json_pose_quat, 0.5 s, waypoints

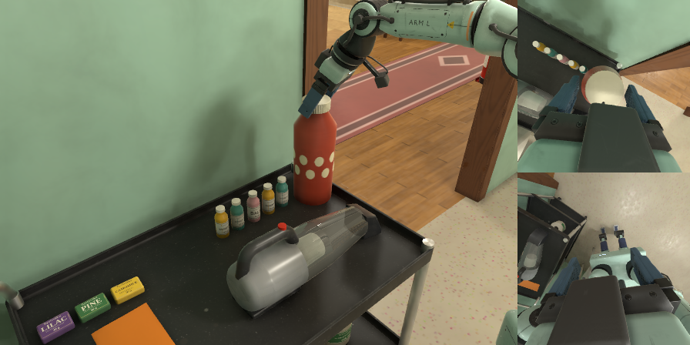R 293 49 1244, 0 0 -100, 0 -100 0, 94. L 427 533 1107, 21 43 -88, 89 -45 0, 86. Camera -473 534 1516, 82 12 -55, 13 -99 -4
{"right": {"position": [0.293, 0.049, 1.244], "rotation": [0.001, -1.000, 0.000, -0.001], "gripper": 0.094}, "left": {"position": [0.427, 0.533, 1.107], "rotation": [0.132, -0.825, -0.507, -0.211], "gripper": 0.086}}

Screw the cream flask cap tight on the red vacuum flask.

{"left": {"position": [0.430, 0.531, 1.108], "rotation": [0.235, -0.552, -0.784, -0.162]}}
